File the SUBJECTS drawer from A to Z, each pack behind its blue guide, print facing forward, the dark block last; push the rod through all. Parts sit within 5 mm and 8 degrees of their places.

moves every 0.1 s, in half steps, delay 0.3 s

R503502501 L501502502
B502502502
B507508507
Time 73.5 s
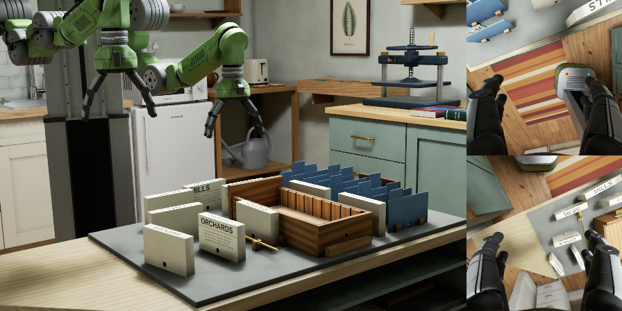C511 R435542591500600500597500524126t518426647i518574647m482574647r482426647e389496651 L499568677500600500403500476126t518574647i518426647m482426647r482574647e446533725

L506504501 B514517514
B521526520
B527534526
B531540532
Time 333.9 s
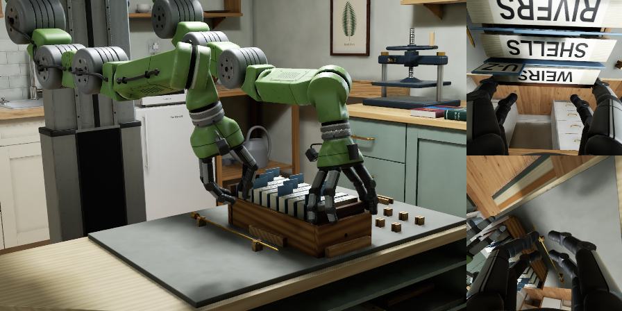C511 R498574530529594520407532483013t518485647i518514646m482515647r482485646e432518578 L554591550511598482582501558126t518581643i518423644m482443649r482558649e506522627

L499472506t500499500i500499499
L499456506t500497501r500503498
L499448506
L499450506
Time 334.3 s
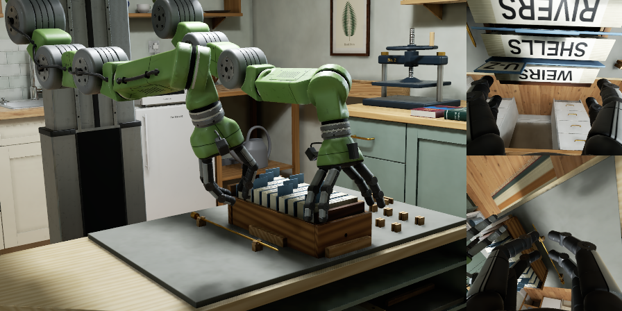C511 R498574530529594520407532483013t518485647i518514646m482515647r482485646e432518578 L554590550511598482582501558126t518589638i518413639m482416641r482584641e506522627

Re494500490 L500466504e497468488
L501484506501500502500
hold
hold
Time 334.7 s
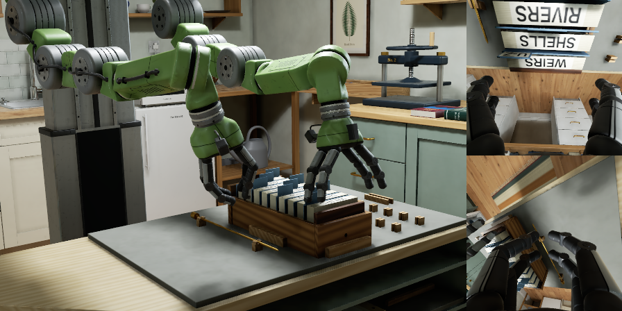C511 R498574530529594520407532483013t518485647i518514646m482515647r482485646e432518578 L554580549511598482582501558126t518586639i518414639m482415640r482586640e506521627

hold
hold
B499501500
B495507500
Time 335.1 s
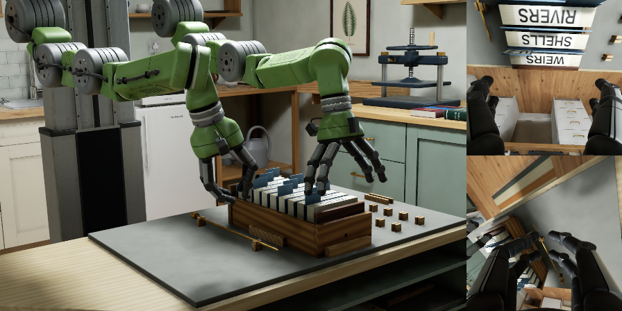C511 R498574530529594520407532483013t518485647i518514646m482515647r482485646e432518578 L554578550511598482582502558126t518586639i518414639m482415640r482586639e507518627

L499500506 B487519500
B479532501
B473541501
B469545501
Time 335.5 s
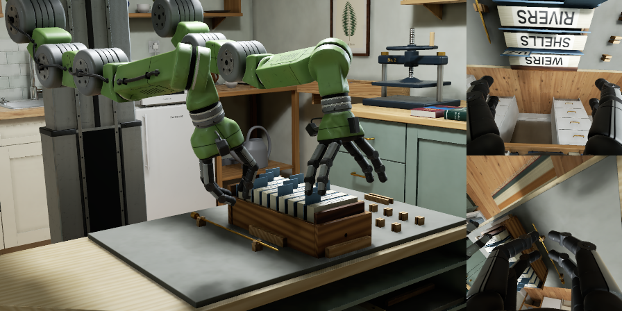C511 R499575532529594520407532483013t518485647i518514646m482515647r482485646e432518580 L555578551511598483582501558126t518586639i518414639m482415640r482586639e507518628

B470545501
B474539501
B481528500
B489515500
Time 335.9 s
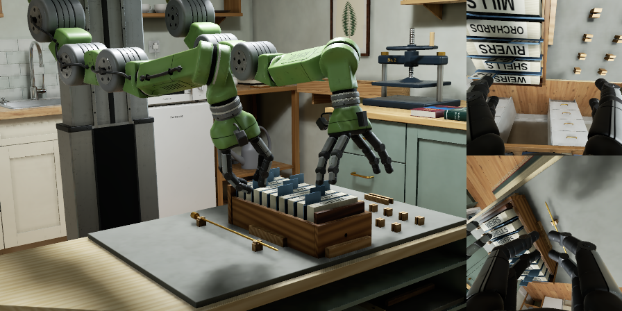C511 R508574554528594520407532482013t518485647i518514646m482515647r482485646e439518598 L564578573511598482581502558126t518586639i518414639m482415640r482586639e514518647

hold
hold
hold
hold
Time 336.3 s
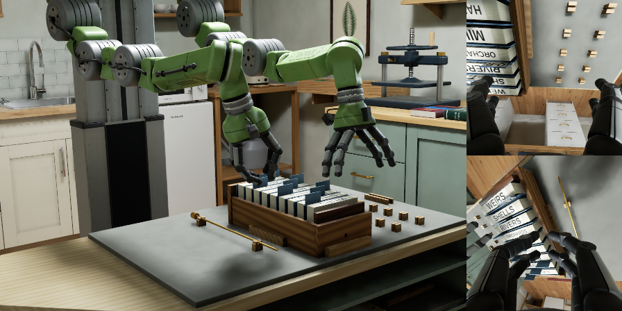C511 R512574565528594520407532482013t518485647i518514646m482515647r482485646e445518612 L568578585511598482581502558126t518586639i518414639m482415640r482586639e520517661

hold
hold
hold
hold
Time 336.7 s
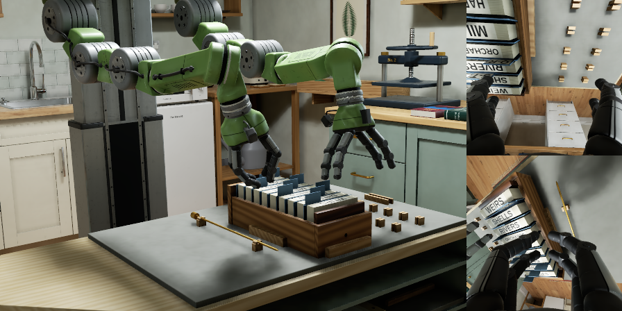C511 R512575564529594520407532482013t518485647i518514646m482515647r482485646e445518612 L568578583511598483581501558126t518586639i518414639m482415640r482586639e520518661

hold
hold
R499500506500502500500 L500492507
R498500508498506501500 L500482512t500496502i500504502m500502501r500497502
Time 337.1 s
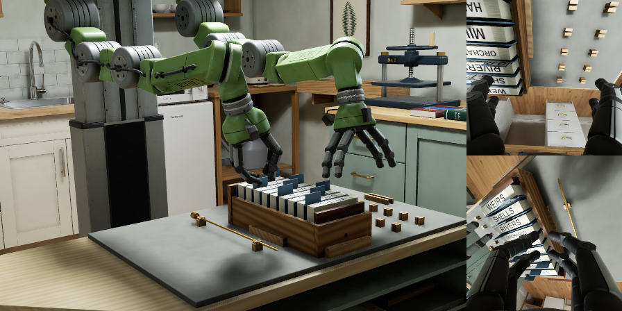C511 R512574564529594520407532482013t518485647i518514646m482515647r482485646e445518612 L568578584511598482581502558126t518586639i518414639m482415640r482586639e520518661

R496502512498514501500 L495480522501500502500t500491506i500510506m500508505r500491506
R491506512498526504500 L487484536t500488507i500513507m500511507r500488507
R486512516497542507500 L479498562504500502500t500490505i500512505m500511505r500487505
R480514522497558507500 L471514586508500505500t500492502i500511502m500512503r500487502
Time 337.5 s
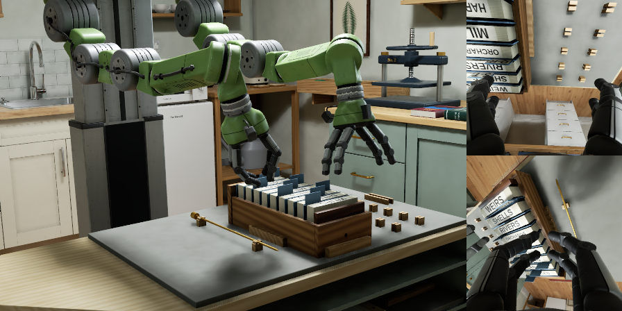C511 R512574565529594518406532485013t518485647i518514646m482515647r482485646e445519613 L568575585511598482581502558126t518584640i518415640m482416640r482585640e520518662

R476520529498576508500 L464522605511502507500t500494501i500510501m500511501r500490501
R472522531498590513500 L458524615511502507500t500496500m500511500
R471526532502600515500 L459528620511500507500t500496500i500506500m500505500r500495500
R469526533504606514500 L460530621512500509500t500494500i500505500m500504500r500495500
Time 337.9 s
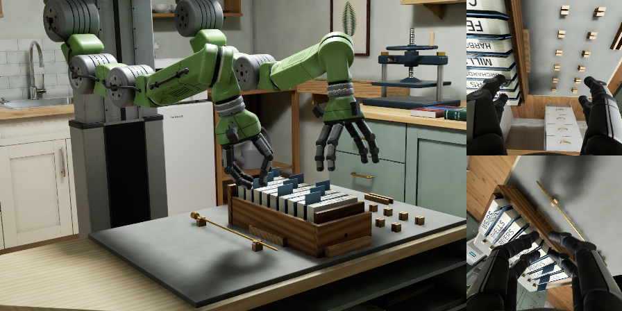C511 R508577568530595506406528519013t518485647i518514646m482515647r482485646e441529620 L563575599508599486582501558124t518571647i518431646m482430646r482568646e516527670

R469528533507610512500 L461528616514500508500t500498501i500502501m500503501r500498501
R470528531510610513500 L465526606513500506500t500501500i500502500m500504500r500498500
R470528531514610510500 L471522586510502505500t500498500i500501500m500501500r500499500
R470530531514610508500 L479518565508502505500t500495500
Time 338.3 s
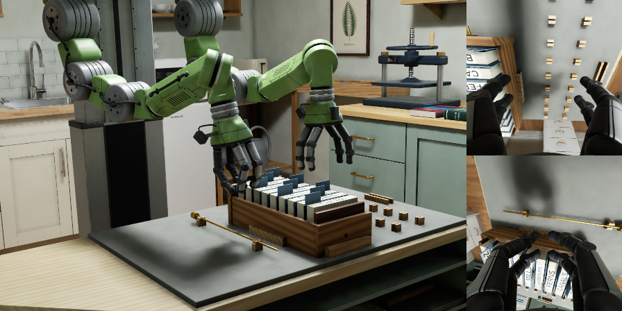C511 R501582574518598489443519580013t518485647i518514646m482515647r482485646e437540631 L553580624504600493582501558110t518565647i518438647m482438647r482562647e507539686

R468528529513604506500 L488512538505500504500t500498500i500501500m500501500r500499500
R469524526513600502500 L495508519t500498500i500500499m500499500r500500499
R474522523512588500500 Li500502500m500501500r500499500
R478520521509574499500 Li500499500m500499500r500501500
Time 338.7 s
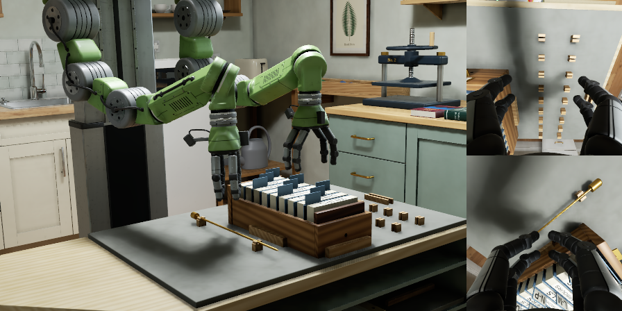C511 R493588580502600490520509598013t518485647i518514646m482515647r482485646e436544635 L547584641501600499582500557106t518562647i518440647m482440647r482561647e500543698

R483514518506554499500 Lm500499500
R488512512506538499500 Li500499500
R494516509504522500500
R497520507502512499500
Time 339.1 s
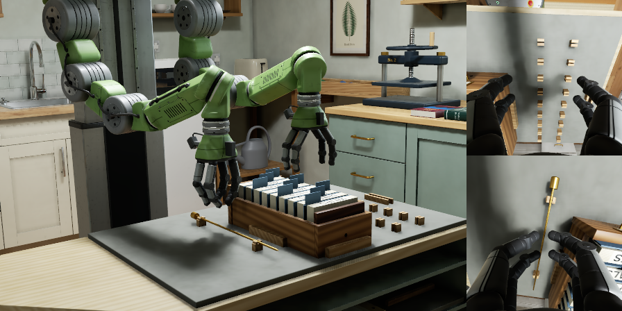C511 R488593585499600498573502569013t518485647i518514646m482515647r482485646e434548636 L547585642500600499582500557105t518561647i518440647m482440647r482560647e499543700

R500516504
R501510502
hold
hold
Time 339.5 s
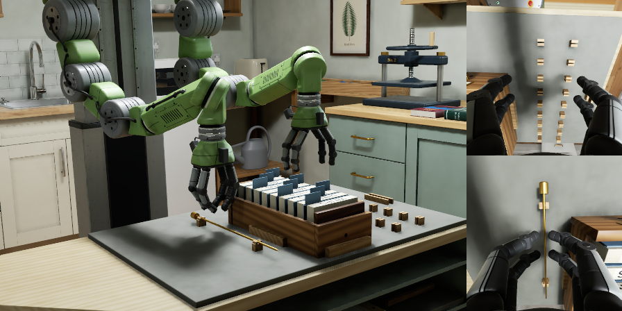C511 R486596586500600500582500557013t518485647i518514646m482515647r482485646e432550637 L547584642500600500582500557105t518561647i518439647m482440647r482561647e499543699

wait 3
R502502503 L502502503
hold
hold
R501500502 L501502502
hold
hold
R502502503
R502504503
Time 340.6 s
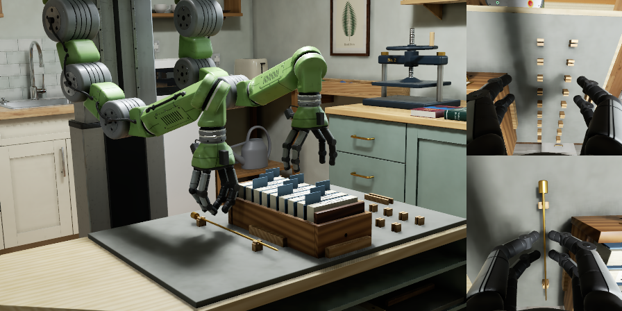C511 R487597586500600500582500557013t518485647i518514646m482515647r482485646e432551637 L547585642500600500582500557105t518561647i518440647m482440647r482561647e499543699

R502514503
R502528503
R502540503
R502546503
R499538503
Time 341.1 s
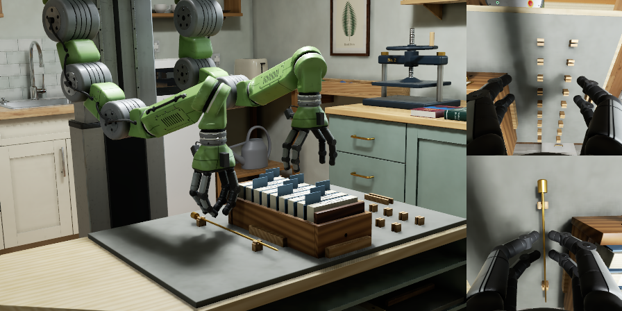C511 R487599586500600500582500557013t518485647i518514646m482515647r482485646e432551637 L547585642500600500582500557105t518561647i518440647m482440647r482561647e499543699

R499526503t500503500i500498500m500497500r500502500
Rt500505500i500495500m500494500r500504500
Rt500505500r500504500
R501500502t500505500i500495500m500494500r500504500
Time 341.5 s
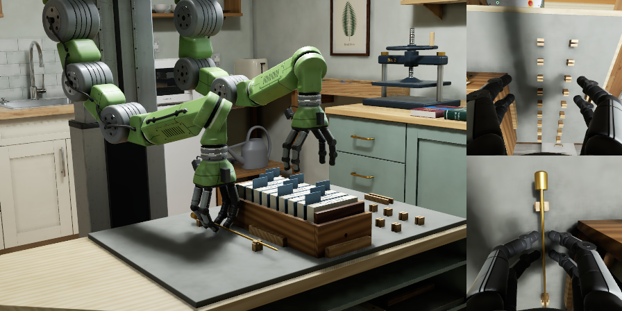C511 R487607586500600500582500557013t518485647i518514646m482515647r482485646e431554638 L547585642500600500582500557105t518561647i518440647m482440647r482561647e499543699

Rt500505500i500495500m500494500r500504500
Rt500505500i500495500r500504500
Ri500496500r500505500
Rt500502499i500499499m500498499r500503500
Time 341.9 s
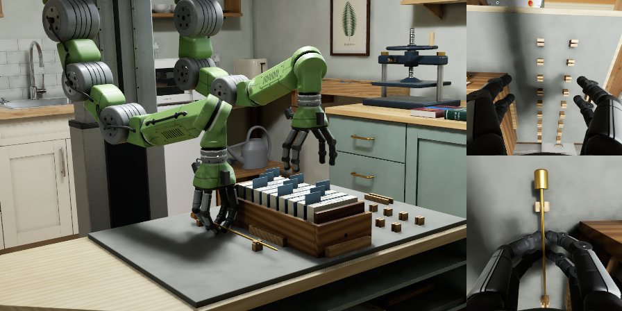C511 R487608586500600500582500557001t518492647i518509647m482508647r482490646e431554638 L547585642500600500582500557105t518561647i518440647m482440647r482561647e499543699

Ri500498498m500497498r500501499
Rt500503499i500496499m500495499r500502499
Ri500496499m500496499
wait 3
R501498502
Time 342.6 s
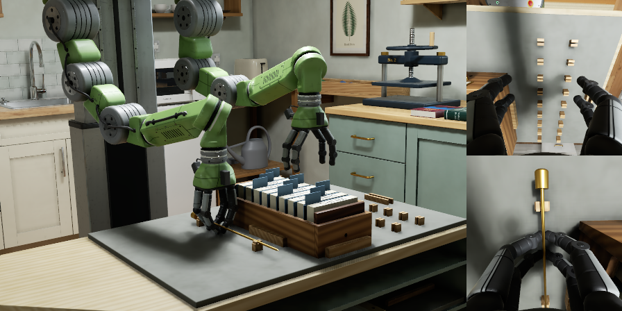C511 R487608586500600500582500557000t518494648i518507647m482505647r482492647e431554638 L547585642500600500582500557105t518561647i518440647m482440647r482561647e499543699

R501486502
R500476504
R500470504
R499470506t500502499
R490482518
R481494533m500498499
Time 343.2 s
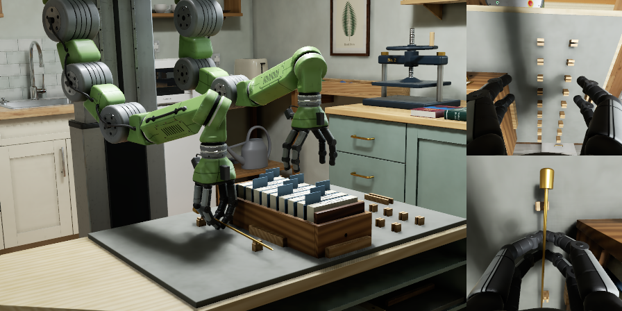C511 R487604586500600500582500557000t518495647i518505646m482504647r482492647e431554638 L547585642500600500582500557105t518561647i518440647m482440647r482561647e499543699

R464500555
R448500576
R435502597
R428502608
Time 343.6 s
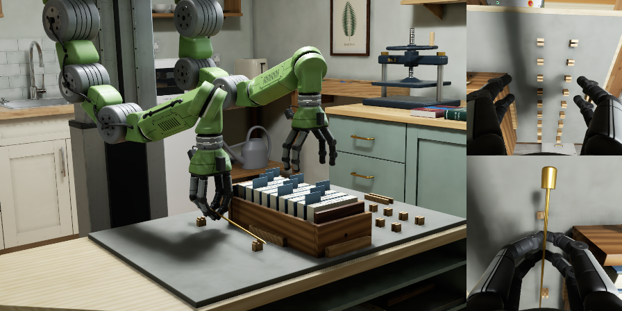C511 R484601591501600500582499557000t518496646i518504646m482503647r482493647e429554640 L547585642500600500582500557105t518561647i518440647m482440647r482561647e499543699

R425502614
R428502620e402504577 Le496500493
R439506627e440498544 Le494490494
R459508631
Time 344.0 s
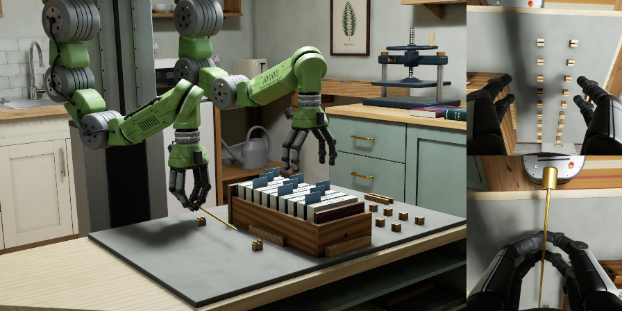C511 R469601612501600499582499557000t518496646i518504646m482503646r482493647e414561655 L547585642500600500582500557105t518561647i518440647m482440647r482561647e499543699

R487512635
R513510628501500502500 L503502501500500500500
R539512610
R556512587 L502502503
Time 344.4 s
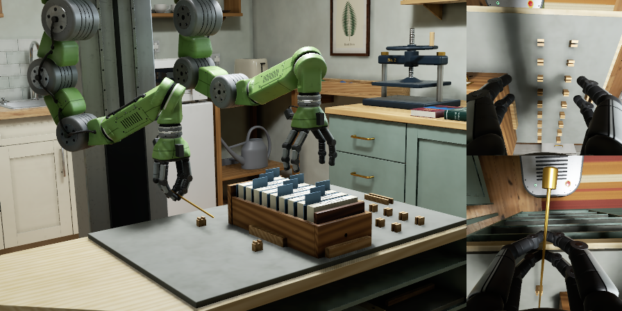C511 R458601642501600499582500557000t518496646i518504646m482503646r482493647e392564670 L547585642500600500582500557105t518561647i518440647m482440647r482561647e499542699

R563512567
R559510550
R543506532
R523504519
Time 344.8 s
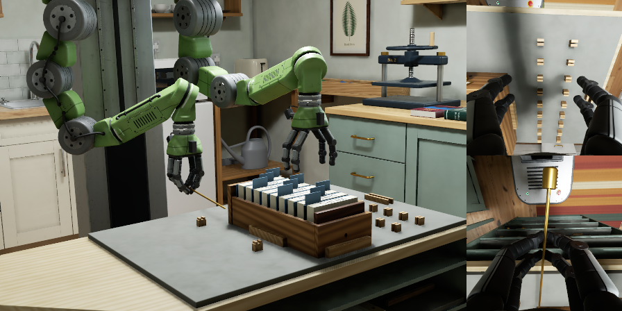C511 R467603660500600499582501557000t518496646i518504646m482503646r482493647e395566668 L547585642500600500582500557105t518561647i518440647m482440647r482561647e500542699

R510502508
hold
L501502502
hold
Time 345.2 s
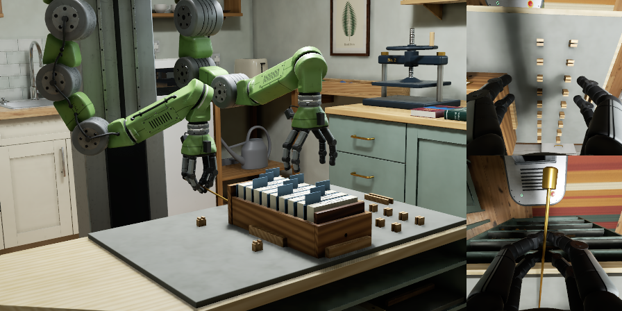C511 R474604666499600500582501557000t518496646i518504646m482503646r482493647e403567668 L547585642500600500582500557105t518561647i518440647m482440647r482561647e499542699

hold
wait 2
R501502502499498498500
R503502501496494498500
R504502500496492498500
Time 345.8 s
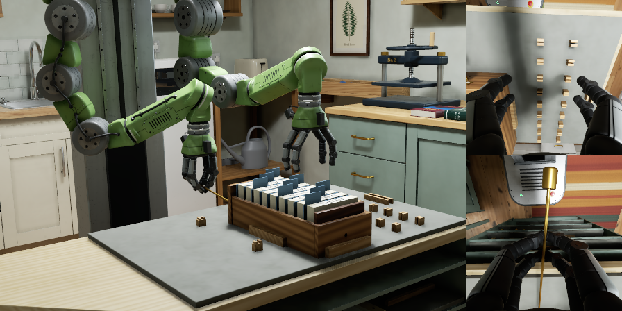C511 R474604665500600500582500557000t518496646i518504646m482503646r482493647e404567668 L547585642500600500582500557105t518561647i518440647m482440647r482561647e499542699

R506502499496492498500e485496498
R503502498496492498500
R502502499496492498500
R502502499496494498500
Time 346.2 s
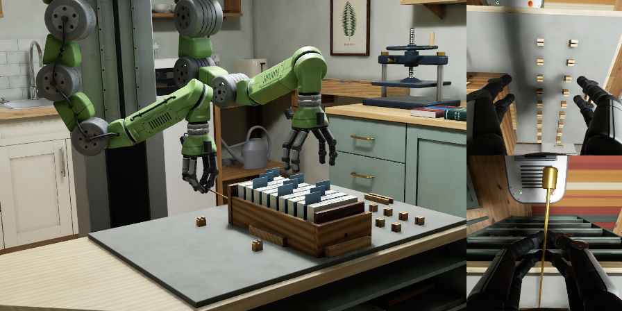C511 R475604665501600498580500560000t518496646i518504646m482503646r482493647e403567668 L547585642500600500582500557105t518561647i518440647m482440647r482561647e499542699

R503502501
hold
hold
hold
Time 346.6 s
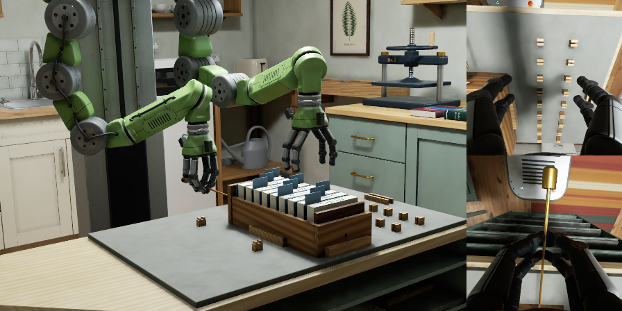C511 R475604664503600496577500564000t518496646i518504646m482503646r482493647e402567668 L547585642500600500582500557105t518561647i518440647m482440647r482561647e499541699

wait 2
R503500501
R504502500497500499500
R505502497
R507502493
R509502492
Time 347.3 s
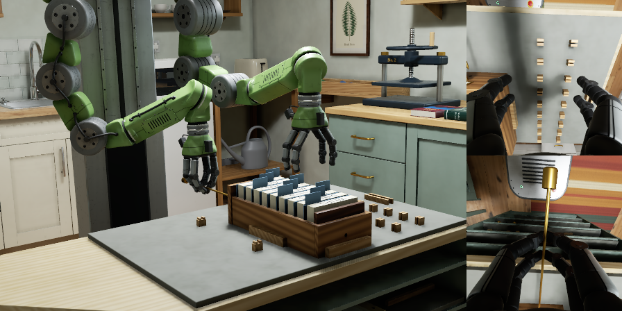C511 R475605664503600496577500564000t518496646i518504646m482503646r482493647e402567668 L547585642500600500582500557105t518561647i518440647m482440647r482561647e499541699

R513500487
R515500482
R513502483
R512502488
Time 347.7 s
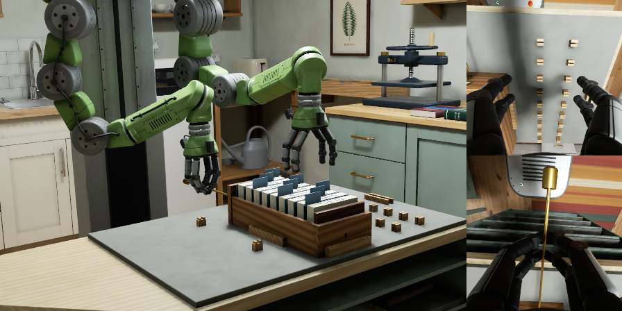C511 R477605662504600495577501564000t518496646i518504646m482503646r482493647e404567668 L547585642500600500582500557105t518561647i518440647m482440647r482561647e499541699

R509500495
hold
R501502502
hold
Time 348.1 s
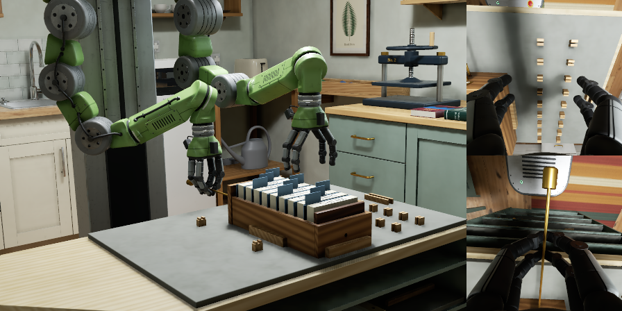C511 R479605658504600495577501564000t518496646i518504646m482503646r482493647e406566668 L547585642500600500582500557105t518561647i518440647m482440647r482561647e499541699

hold
R503502498
R507502493
R516500481
R526500465
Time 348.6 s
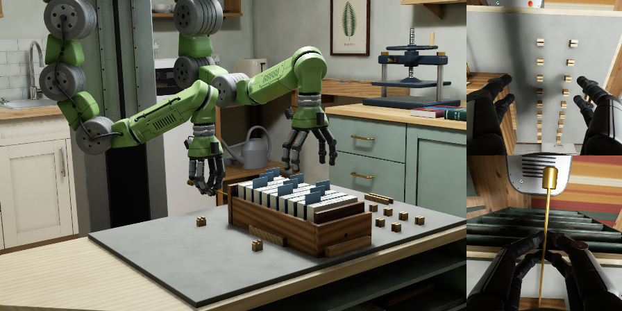C511 R480605657504600495577501564000t518496646i518504646m482503646r482493647e407566668 L547585642500600500582500557105t518561647i518440647m482440647r482561647e499541699

R538502448
R547502436
R552500428
R554500427500498500500
